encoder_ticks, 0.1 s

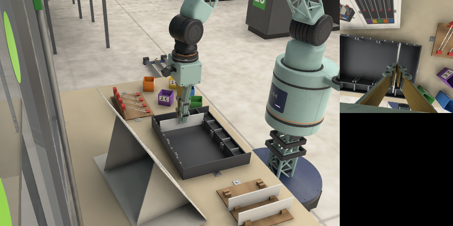R joints -16 38 109 0 34 16, 735 197 74, 0 0 -100, 0 -100 0, 3. Torso joints 122. Camera 1158 1164 754, -30 -79 -53, -94 35 1
1870,2476,3283,2047,2432,2227,3,122

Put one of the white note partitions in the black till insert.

1870,2488,3289,2046,2411,2228,0,122
